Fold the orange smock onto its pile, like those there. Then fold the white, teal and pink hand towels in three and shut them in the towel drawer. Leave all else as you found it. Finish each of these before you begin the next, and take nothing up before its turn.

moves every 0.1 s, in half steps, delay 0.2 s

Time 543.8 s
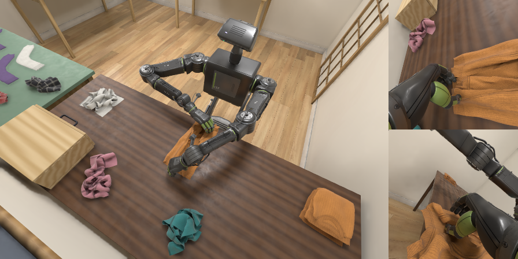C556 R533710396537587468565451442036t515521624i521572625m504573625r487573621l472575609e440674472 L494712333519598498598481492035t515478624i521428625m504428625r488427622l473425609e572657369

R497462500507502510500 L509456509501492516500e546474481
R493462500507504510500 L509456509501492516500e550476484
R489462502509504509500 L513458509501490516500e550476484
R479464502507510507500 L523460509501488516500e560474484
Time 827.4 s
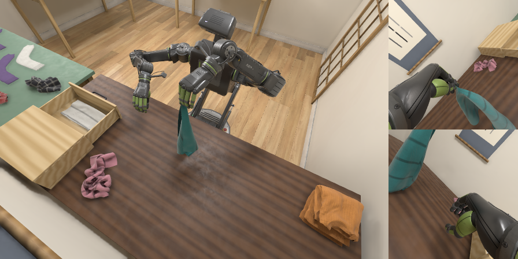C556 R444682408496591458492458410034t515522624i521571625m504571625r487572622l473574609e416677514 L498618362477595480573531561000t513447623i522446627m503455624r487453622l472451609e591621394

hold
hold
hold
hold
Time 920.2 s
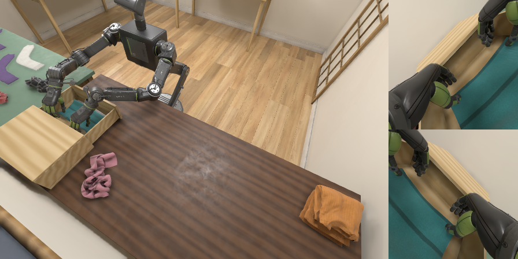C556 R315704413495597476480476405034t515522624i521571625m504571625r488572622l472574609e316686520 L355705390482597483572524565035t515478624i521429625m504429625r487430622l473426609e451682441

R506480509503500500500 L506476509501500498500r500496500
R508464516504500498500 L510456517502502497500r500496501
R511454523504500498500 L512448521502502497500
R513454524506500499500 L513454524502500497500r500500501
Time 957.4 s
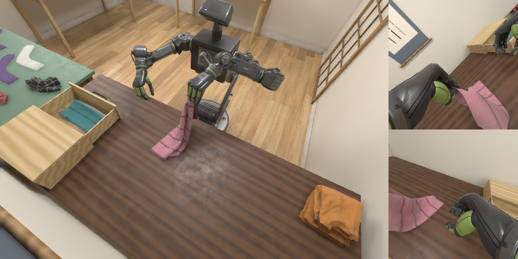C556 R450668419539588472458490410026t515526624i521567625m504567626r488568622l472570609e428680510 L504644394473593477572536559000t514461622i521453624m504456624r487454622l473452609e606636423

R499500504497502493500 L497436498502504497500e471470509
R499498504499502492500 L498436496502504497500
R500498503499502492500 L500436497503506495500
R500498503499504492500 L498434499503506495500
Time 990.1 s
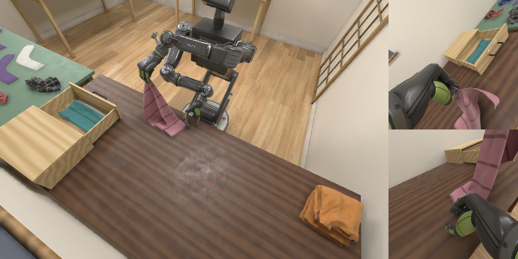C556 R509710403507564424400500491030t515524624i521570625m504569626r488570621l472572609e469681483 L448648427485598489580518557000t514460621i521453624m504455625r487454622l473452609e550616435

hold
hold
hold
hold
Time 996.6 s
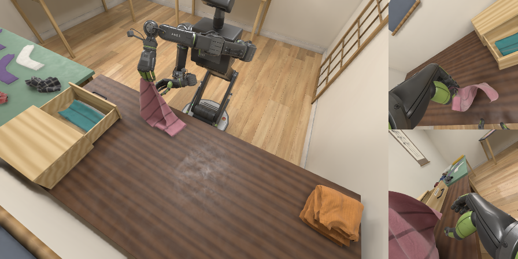C556 R453693451433526431428500570050t515514624i521579625m504579625r488579621l472582610e486722525 L449647425500600500526500597000t514459621i521452625m504456624r487454622l473452609e532614454

R469496475499518502500e481480457
R470496476500514500500e477480464
R471496479500508500500e478484472
R471498479500506500500e485488480
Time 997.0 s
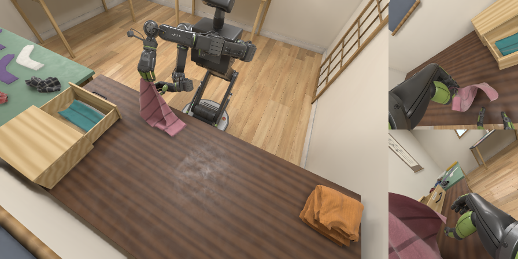C556 R447692446425524439437500578050t515514624i521579625m504579625r488579621l472582610e483719519 L449647425500600500526500597000t514459621i521452625m504456624r487454622l473452609e532614454

R471498479500506500500e490486480
R472496480500506500500
R474496481500504500500 L504498501
R485498490500502500500
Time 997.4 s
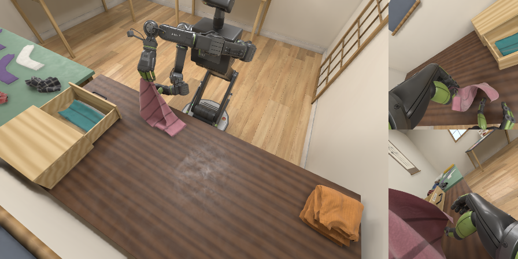C556 R440692442421525444442500581050t515514624i521579625m504579625r488579621l472582610e480716513 L449646425500600500526500597000t514459621i521452625m504456624r487454622l473452609e532614454

hold
R503498500
hold
R502496501
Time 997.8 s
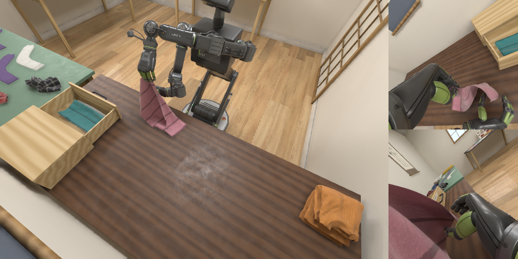C556 R436692439420525445444500583050t515514624i521579625m504579625r488579621l472582610e479714511 L450647425500600500526500597000t514459621i521452625m504456624r487454622l473452609e532614454

hold
Rt500506500i500495500m500496500r500495500l500496500
R503498502
R502498504m500496500
R502500504t500504500i500496500m500496500r500496500l500496500
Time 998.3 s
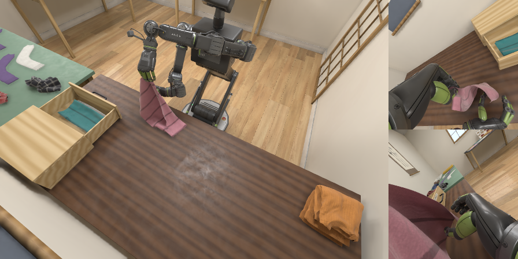C556 R436692439420525445444500583048t515515624i521579625m504578625r488579621l472581610e479714511 L450647425500600500526500597000t514459621i521452625m504456624r487454622l473452609e532614454

R501500506t500504500i500496500m500496500r500496500
R501498506i500496500m500496500r500496500l500496500
R501498506t500504500i500496500m500496500r500496500l500496500
R502498504t500504500i500496500m500496500r500496500l500496500
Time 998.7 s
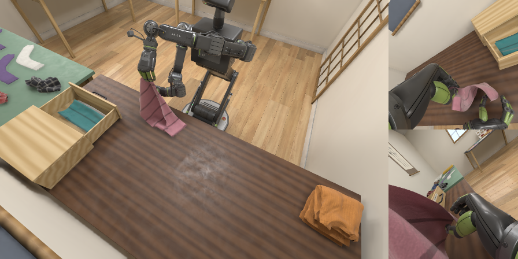C556 R436692440420525445444500583036t515521624i521573625m504573625r488573621l472576610e479714511 L450647425500600500526500597000t514459621i521452625m504456624r487454622l473452609e532614454

R502498504t500504500i500496500m500496500r500496500l500496500
R504498505t500504500i500496500m500496500r500496500l500495500
R503498507t500504500i500496500m500496500r500496500l500495500
Rt500504500i500496500m500496500r500496500l500495500
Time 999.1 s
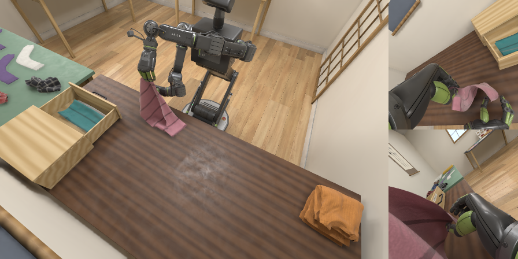C556 R435692441420525445444500583026t515526624i521567625m504567625r488567621l472571610e479715512 L450647425500600500526500597000t514459621i521452625m504456624r487454622l473452609e532614454

Rt500504500i500496500m500496500r500496500l500494500
Rt500504500i500496500m500496500r500496500l500494500
Rt500504500i500496500m500496500r500496500l500494500
Rt500504500i500496500m499496500r500496500l500494500
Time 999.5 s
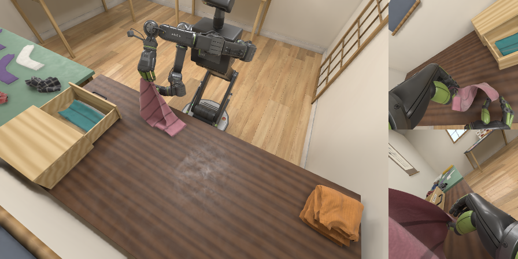C556 R435692441420525445444500583017t515531624i521562625m504563625r488562621l472564610e479715513 L450647425500600500526500597000t514459621i521452625m504456624r487454622l473452609e532614454

Rt500504500i500496500m499496500r500496500l500494500
Rt499505500i500496500m500496500r500496500l500494500
Rt499505500i500496500m500496500r500496500
Rt500505500i500496500m500495500r500496500l500494500
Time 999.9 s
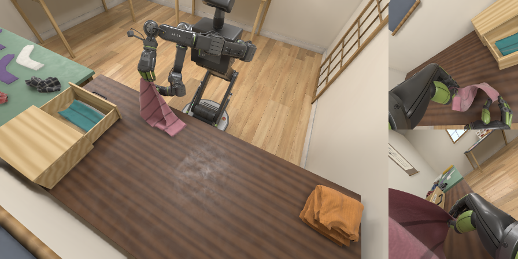C556 R435692441420525445444500583007t516536624i521558625m504558625r488557621l472556610e479715513 L450647425500600500526500597000t514459621i521452625m504456624r487454622l473452609e532614454

Rt500505500i500495500m500495500r500496500l500495500
Rt500506500i500495500m500495500r500496500
Rt500506499i500494499m500495500r500496500
Rt500507499i500493498m500495500r500495500
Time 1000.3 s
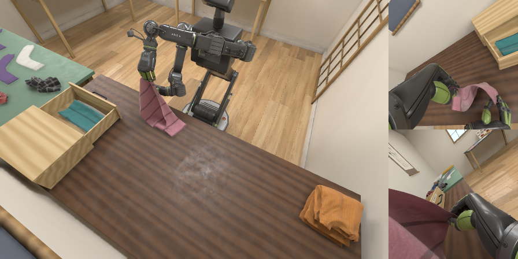C556 R435692441420525445444500583000t515540625i521554626m504552625r488553621l472550610e479715513 L450647425500600500526500597000t514459621i521452625m504456624r487454622l473452609e532614454

Rt501513495i499492497m501497498
Rt503529487i498484493m501493495
Rt506543476i496476489m501488493
Rt507545474i496475488m501487493
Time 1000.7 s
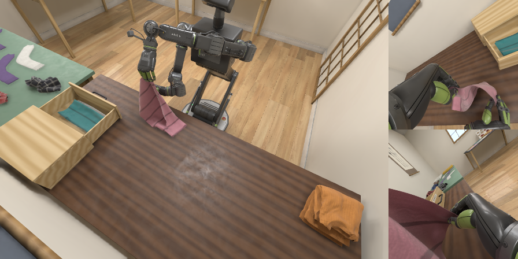C556 R435692441420525445444500583000t515540626i522553626m504551626r488548622l472549610e479715513 L450647425500600500526500597000t514459621i521452625m504456624r487454622l473452609e532614454

Rt507541475
Ri495475487
Rt508539476
hold
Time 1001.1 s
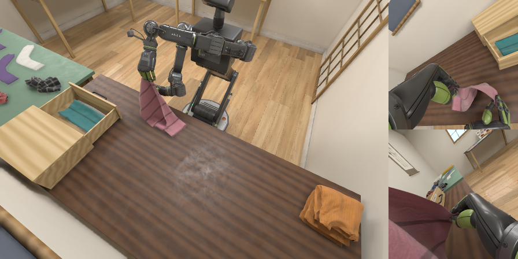C556 R435692441420525445444500583000t513547624i522552626m502551626r488547621l472549610e479715513 L450647425500600500526500597000t514459621i521452625m504456624r487454622l473452609e532614454

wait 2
R502486504504488498500 L510490500499504502500
R503474507505474496500 L517482497497510500500
R503468510506468495500 L520478497496512502500
R503470510506468495500 L520480500496512502500
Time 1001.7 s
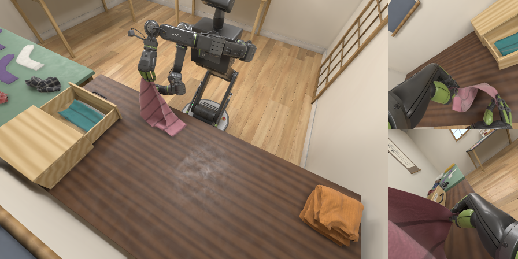C556 R435691441424527441439499579000t513547624i522552626m502551626r488547621l472549610e478715514 L451646425500600500528500596000t514459621i521452625m504456624r487454622l473452609e533614453

R501470508508468496500e470504525 L518480498496512502500
R503470507508468496500e468500524 L520480497497512500500
R503468507507470497500e470498521 L518480498497512500500
R501468508505470496500 L520480500496512502500
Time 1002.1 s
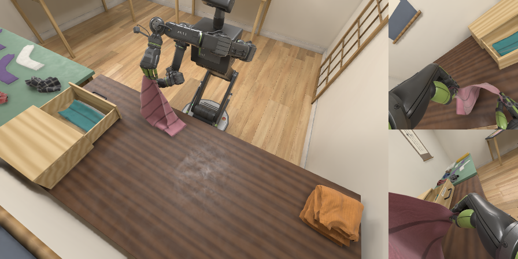C556 R436684443444534424420498559000t513548623i523552626m502552626r488547621l472549610e471717521 L454641424499600496537504593000t514459621i521452625m504456624r487454622l473452609e540610447

R501470508506468495500 L521480498496512502500
R503470507508468496500 L521478498496512502500
R503468507508468496500 L520478497496510502500
R502466504508470496500 L521478495498510503500e528486488
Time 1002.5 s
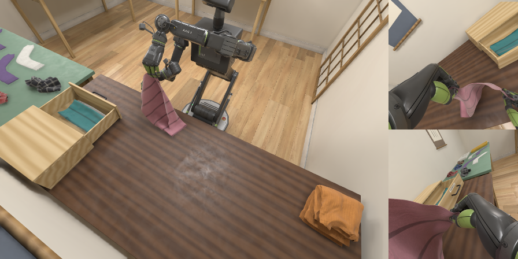C556 R437679444461538416409499542000t513548623i523552626m502552626r488547621l472549610e467717524 L458638423497600494544507589000t514459621i521453625m504456624r487454622l473452609e545608444

R504462501513472499500 L523478495499510502500
R508458499518472503500e459470478 L526476494497508500500
R510454497519472504500e457462471 L529474494496508502500
R509454494521474505500 L530474492498506503500
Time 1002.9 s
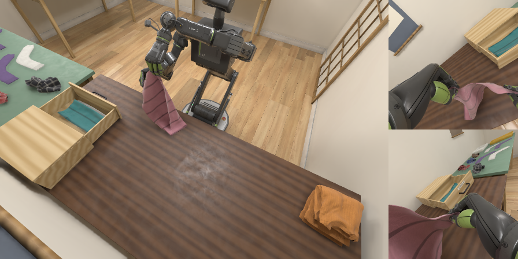C556 R438671444483547414402497518000t513549623i523552626m502553626r488547621l472549610e458712523 L462633422495600492551509585000t514459621i521453625m504455625r487454622l473452609e552605440

R509454494520474507500 L530474492499506502500
R509454494520474507500 L530474492499508502500
R509454494519474504500 L530472492496508502500
R510454493519474504500 L529472491496506502500
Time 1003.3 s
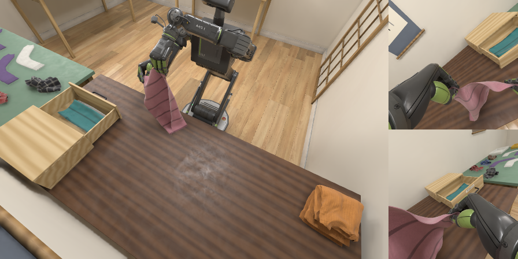C556 R440663443496558419400493500000t513549623i523552626m502553626r488547621l472549610e453705517 L467628420494599491555511583000t514459621i521453625m504455625r487454622l473452609e558603438

R512454494520472507500e465442470 L527474493498506503500
R510454493520472507500e431420497 L529474494499506502500
R509456494521474505500e424410510 L530474492497508500500
R508456496519474504500e441412507 L529474494496508502500
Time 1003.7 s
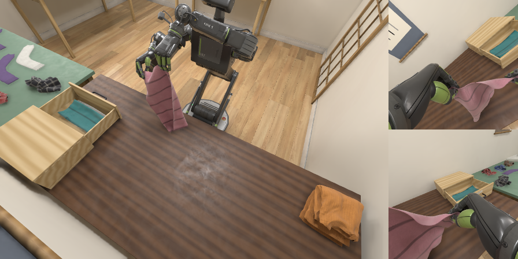C556 R443654441509569429403490478000t513549623i523552626m502553626r488547621l472549610e446694509 L473623418491599489558514580000t514459621i521453625m504455625r487454622l473452609e564602436

R512454494519474504500e458420500 L530474492498506503500
R514454490518474506500e469424495 L531476490499506502500
R517454490516474512500e476430495 L534482490497506500500
R521456491512474518500e482434497 L537488490496504502500
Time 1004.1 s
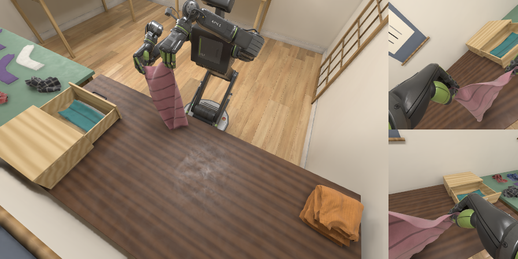C556 R445645440519580443409492459000t513550623i523552626m502554626r488547621l472549610e433675510 L479618416489599487562517577000t514459621i521453625m504455625r487454622l473452609e571601434

R525454489508476520500e483436500 L539488491498504503500
R525456489508476520500e490434497 L539490491498504503500
R525456489509476521500e491438499 L537492490
R525454489508476520500e496436499 L538492488499502502500e537504492
